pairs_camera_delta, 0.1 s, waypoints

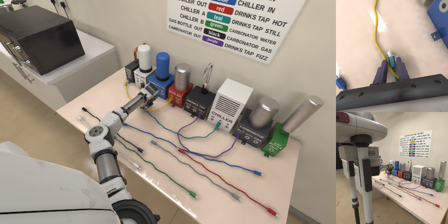R -155 -41 1064, -29 32 90, 76 -49 42, 24. Base. Camera 829, 3 -65 -76

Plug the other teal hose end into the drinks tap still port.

position x=-2 y=+10 z=+12 rotation rx=+0.1 ry=+0.1 rz=+0.3 | base forward=+0 left=+0 turn_left=+0.0
